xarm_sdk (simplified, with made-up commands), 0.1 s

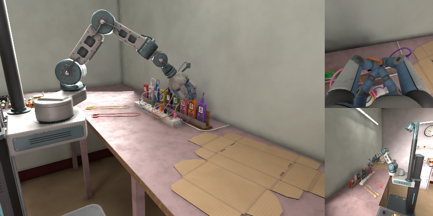R 689 -108 141, 62 -20 -76, -69 -59 -41, 0, tips 0 -11 152, 20 0 158, 0 8 152, -8 0 152. Base. Camera -42 -921 416, 54 79 -30, 83 -56 1
arm.set_servo_cartesian([688.8, -108.0, 140.9, -151.4, -30.2, -64.9])
arm.set_gripper_position(0)
arm.move_thumb(0.0, -11.0, 152.0)
arm.move_index(19.6, 0.0, 158.0)
arm.move_middle(0.0, 7.9, 152.0)
arm.move_ring(-8.2, 0.0, 152.0)
base.move(0.0, 0.0, 0.0)

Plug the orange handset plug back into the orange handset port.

arm.set_servo_cartesian([685.1, -107.3, 129.5, -152.6, -29.0, -64.4])
arm.move_thumb(0.0, 15.4, 132.5)
arm.move_index(-32.2, 0.0, 109.2)
arm.move_middle(0.0, -29.6, 115.2)
arm.move_ring(29.5, 0.0, 115.1)
